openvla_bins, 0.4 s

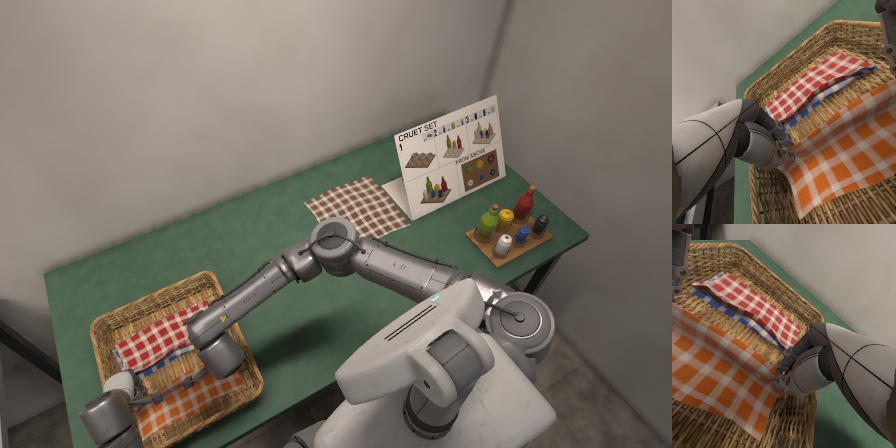R -298 346 1137, 4 65 76, -50 -65 58, 0, tips 17 42 135, 25 55 136, 6 55 135, -11 51 131. L -476 426 1075, 4 65 76, 50 65 -58, 0, tips 17 -43 135, 26 -57 136, 6 -57 136, -11 -51 132. Base. Camera 1165, -1 -63 -78

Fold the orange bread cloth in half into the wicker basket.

121 129 149 121 131 125 0 128 128 128 128 128 128 128 128 128 128 128 128 121 129 149 121 131 125 0 128 128 128 128 128 128 128 128 128 128 128 128 128 128 128
